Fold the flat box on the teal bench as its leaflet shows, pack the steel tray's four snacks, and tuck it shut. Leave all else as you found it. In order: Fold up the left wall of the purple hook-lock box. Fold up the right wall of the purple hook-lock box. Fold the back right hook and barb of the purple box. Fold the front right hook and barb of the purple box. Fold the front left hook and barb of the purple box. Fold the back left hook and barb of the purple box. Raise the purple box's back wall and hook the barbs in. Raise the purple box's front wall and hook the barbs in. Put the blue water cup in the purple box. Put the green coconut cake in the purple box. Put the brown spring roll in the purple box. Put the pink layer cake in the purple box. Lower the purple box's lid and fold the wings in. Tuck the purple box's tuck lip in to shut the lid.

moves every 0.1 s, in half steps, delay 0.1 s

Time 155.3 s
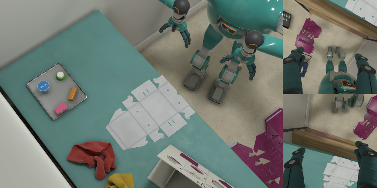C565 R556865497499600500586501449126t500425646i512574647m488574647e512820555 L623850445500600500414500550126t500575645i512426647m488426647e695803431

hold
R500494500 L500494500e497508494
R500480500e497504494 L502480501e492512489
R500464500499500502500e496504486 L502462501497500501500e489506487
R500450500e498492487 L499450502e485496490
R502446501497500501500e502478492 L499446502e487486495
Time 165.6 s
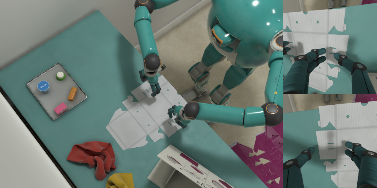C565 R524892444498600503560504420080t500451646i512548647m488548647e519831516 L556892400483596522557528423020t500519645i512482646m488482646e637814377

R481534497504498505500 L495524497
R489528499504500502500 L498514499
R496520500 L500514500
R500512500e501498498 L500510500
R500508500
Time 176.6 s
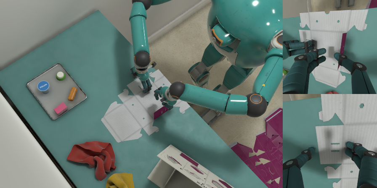C565 R515901453498600502560502420080t500451646i512549646m488548646e516835526 L542881418482596523557529423020t500519646i512482646m488482646e623810384

R505476498499502497500t500503500i500497501m500495501 L511504483484502487500t500503500i500497500m500497500
R506472494492502493500t500511499i500488500m500487500 L499506502480500487500t500507500i500493500m500493500
R507482492485500490500t500510500 L497508501482500488500t500504500i500496500m500496500
R500492500485500490500t500508500i500489500m500488500 L501518498486500488500t500508500i500491500m500491500
R492496510489500491500t500511500i500488500m500488500 L504526493490500492500t500503500i500497500m500497500
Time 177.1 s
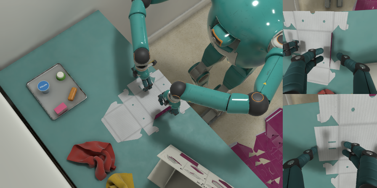C565 R516897452503600496560495420063t500460645i512542647m488538647e515834528 L546881412492599510559513420035t500527646i512475647m488475647e621807385

R491500513490500492500t500511500i500488500m500488500 L507532492492500493500t500508500i500491500m500491500
R490500515492500493500t500512500i500488500m500488500 L507532492492500493500t500503500i500497500m500497500
R488500514492500493500t500512500i500488500m500493500 L506530494491500495500t500509500i500491500m500491500
R488500514490500492500t500506500i500489500m500495500 L504530493493500496500t500503500i500497500m500497500
R490502515490500492500t500505500i500494500m500496500 L506530494494500494500t500509500i500491500m500491500e489506508
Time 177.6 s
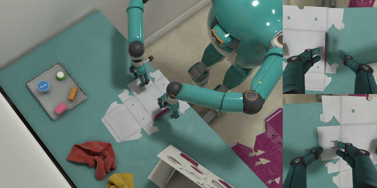C565 R514896455510599487559484421031t500476646i512525647m488522647e514835537 L548889409499600502559502419052t500535646i512466647m488466647e617810387

R490500515492500493500t500503499i500498499 L508530490494500494500t500503500i500496500m500496500e489506508
R488500514489500494500t500509497i500496498m500494498 L509536489495500497500t500511500i500489500m500489500e496512503
R488502514491500495500t500501500i500499500m500499500 L509544487
R495512509496500495500 L508538490
R499518502 L503526495
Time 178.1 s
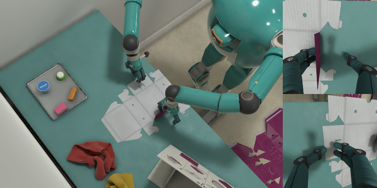C565 R511896459515596478558474423016t500484644i512517646m488516646e514836545 L550898407502600497559496420075t500547646i512454647m488454647e616813388

R500520500
R498514499
R498510499 L500508500
R498508499
R500506500
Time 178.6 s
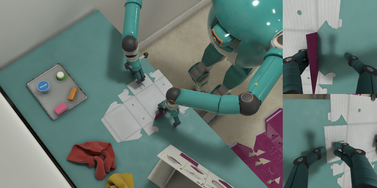C565 R511900459516596478557473423020t500481645i512518647m488518647e514838545 L550900406501600498559498419079t500549646i512453646m488453646e616815388

Li500498500m500498500
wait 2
R507504492500502500500 Li500498501
R512504486
R513504484t500498501 Li500497501m500497501
R512502486
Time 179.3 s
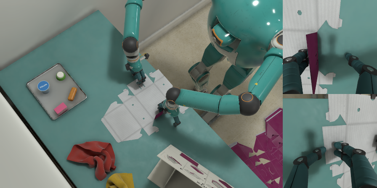C565 R512900458516596478557473422019t500482645i512518647m488518647e514839544 L550901406501600498559498419079t500549646i512453646m488453646e616815388

R508502490
R506500494
R502496496t500502500
R502490496 Lm500497500
R503480495t500504499
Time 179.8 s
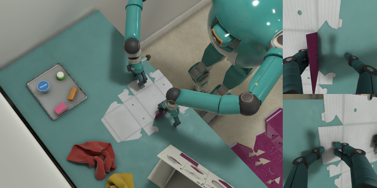C565 R514900456516596478557473422024t500477647i512518647m488518647e514839542 L550900406501600498559498419080t500549646i512453647m488452647e616815387

R505474496t500505498 Li500496500
R508470490t500506498e496480495
R509468487t500506498
R515466481t500506498
R521468475t500507498
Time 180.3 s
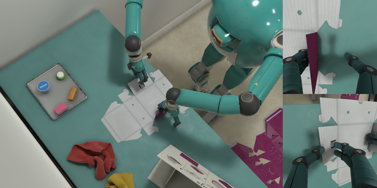C565 R514893455515596478556473422023t500478646i512518647m488518647e513835541 L550900406501600498559498419080t500549646i512453647m488452647e616815387

R524472470 Li500496500
R526478466
R530486462t500506499
R531494460 Li500495500
R530502462
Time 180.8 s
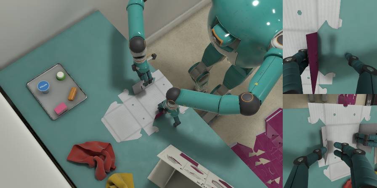C565 R520885447515596478557473422016t500485644i512518647m488518647e514832534 L550900406501600498559498419080t500549646i512452647m488452647e616815388

R529506464t500497501 Lm500498500
R526512464t500496502
R526516464t500495502
R522520469497500496500t500496501
R516522475494500494500t500496501
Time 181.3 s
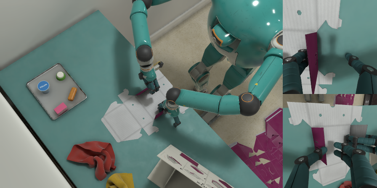C565 R527886437516596478557473422017t500484645i512518647m488518647e516834525 L550900406501600498559498419081t500549646i512452646m488451647e616815387

R513526480490500492500t500498500
R509530484489500491500
R507532488489500491500 Lm500499500
R505530491489502491500
R503528495488502493500 Li500496501
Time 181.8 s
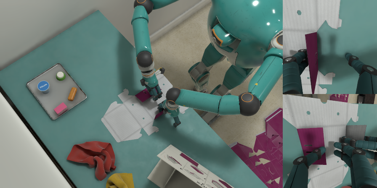C565 R531894432522593470555463425020t500481645i512518647m488518647e518840524 L550900406501600498559498419081t500549646i512452646m488451646e616815387

R499526497491500495500e500516516
R498518499
R498506499 Lm500501500
R502490496502500501500t500498501
R503472495505500503500
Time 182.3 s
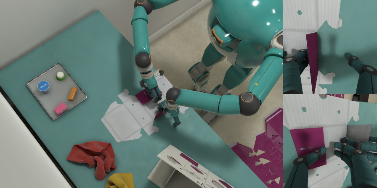C565 R531898431525590465553457427018t500483644i512518647m488518647e518844526 L550900406501600498559498419080t500549646i512452647m488451647e616815388

R499452502510500508500
R490442515515500510500 Li500495500
R474442536515500510500
R462450552511498509500
R450464566509500505500
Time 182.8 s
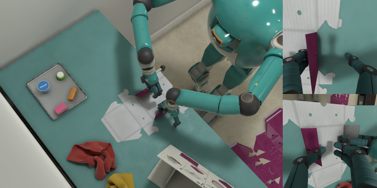C565 R529886434519595473555467423020t500481645i512518647m488518647e517835524 L550900406501600498559498419080t500549646i512452647m488452647e616815387

R444482569505500503500 L500506500
R429496563e487484557 L499490502498500499500
R419504547 L491474500500502500500t500496499i500502500m500505500
R413512514 L464472487502502501500i500504500
R417524482 L441486474502500501500t500492500i500508500m500509500
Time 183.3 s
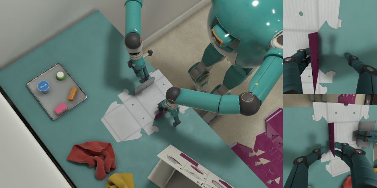C565 R512881451516596477556472422020t500481645i512518647m488518647e513830538 L549898406501600498559498419080t500548646i512450647m488453646e616813388

R421534457 L428492469t500491500i500512500m500505500
R429542447 L423494469t500492500i500512500m500508500
R453560449 L423496483502500501500t500489500i500512500m500512500
R475572459 L426500498t500489500i500512500m500512500
R490552476 L433508522499500502500t500488500i500512500m500512500
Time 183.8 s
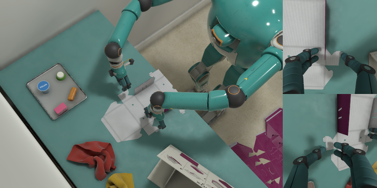C565 R493891442517596478556472422020t500481645i512518647m488518647e517833522 L531895399501600500559500419054t500536645i512465647m488465647e603819399

R496520491 L442514539t500497500i500503500m500502500
L465520531t500492498i500507498m500507498
L486524513t500499500i500501500m500501500
L498520499t500493499i500506499m500505499
L499514497t500500501i500501501m500501501
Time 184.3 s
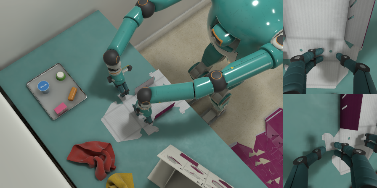C565 R492897440516596478557472422020t500481645i512518647m488518647e520836517 L519899406501600500558500419031t500524645i512476646m488476646e591826418

L500512500t500496499i500503499m500503499
L499510502t500502501i500499501m500500501
hold
R501502498 L501508498t500503501
Lt500503501
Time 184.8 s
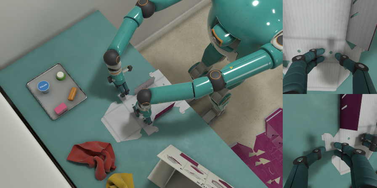C565 R492897440516596478557473422020t500481645i512518647m488518647e520836517 L519901406500600500559500419027t500522645i512479646m488478646e591828419

Lt500503501i500497501
Lt500504501m500498501
Li500496501
hold
Lt500504501
R498498499 Lt500504501i500496501m500497501
R496498498 Lt500504501i500495501
Lt500504501
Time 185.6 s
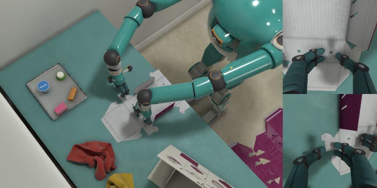C565 R492897439516596478557473422020t500481645i512518647m488518647e520836516 L519901406500600500559500419028t500523645i512478646m488478646e591828419

hold
hold
R499514497 Lt500504501m500497501
R501524494
R505520491 Li500496501
R508506486 Lt500504502i500496502
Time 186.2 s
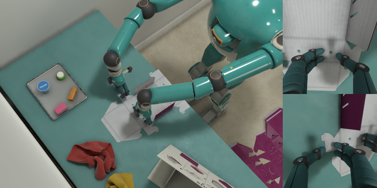C565 R492900439516596478556473422020t500481645i512518647m488518647e520837515 L519901405500600500559500419030t500524645i512477646m488478646e591828419

R509502487
R509502487 Lt500503501m500497501
R506502489 Lt500503501
R504500493t500502500
R503494495
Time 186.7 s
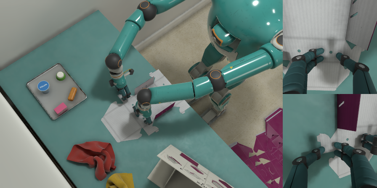C565 R493900436516596478557473422023t500478646i512518647m488518647e522837513 L519901405500600500559500419031t500525646i512477647m488476647e591828419

R503488495t500504499
R504480493t500505499
R508476490t500506498 Lt500502500
R509476487t500507498 Li500496501
R511476483t500508498 L502510501
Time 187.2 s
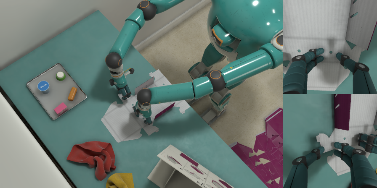C565 R494896436516596478556473422024t500477646i512518647m488518647e521835513 L519901405500600500559500419031t500525646i512477647m488476647e591828419

R516478479e501482489 Lt500501500
R518482476t500508498 Lm500498500
R521490475
R521494475t500506498 Lt500500501i500495501
R509484487t500501500 Lt500499500
